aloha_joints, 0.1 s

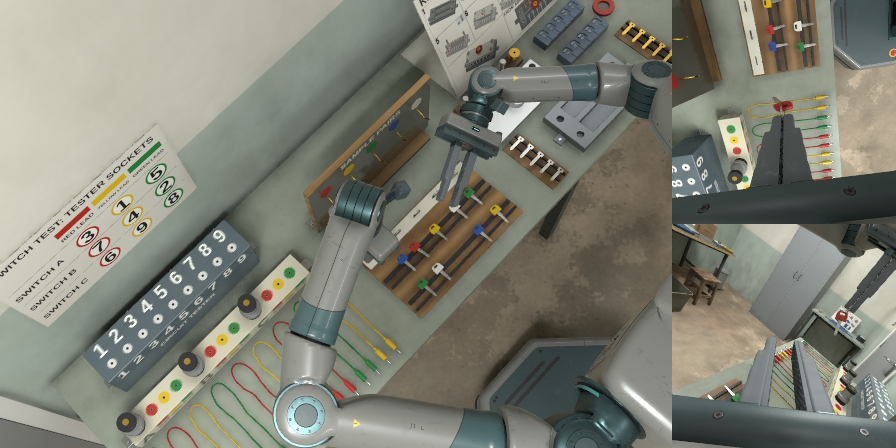R joints 61 35 -69 85 -30 70 67, 554 -12 238, -41 91 -9, 80 41 43, 20. L joints 101 41 -83 107 102 -101 -23, 569 206 324, 0 0 -100, -100 1 0, 1. Torso joints 747. Base. Camera 185 508 1813, 30 -19 -94, -71 -70 -8
[1.761, 0.716, -1.443, 1.860, 1.783, -1.768, -0.405, 0.01, 1.059, 0.616, -1.198, 1.481, -0.523, 1.220, 1.177, 0.16, 0.747, 0.000, 0.000, 0.000]

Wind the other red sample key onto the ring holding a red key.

[1.760, 0.742, -1.441, 1.862, 1.780, -1.777, -0.428, 0.00, 1.196, 0.569, -1.305, 1.463, -0.747, 1.303, 1.144, 0.16, 0.748, 0.000, 0.000, 0.000]
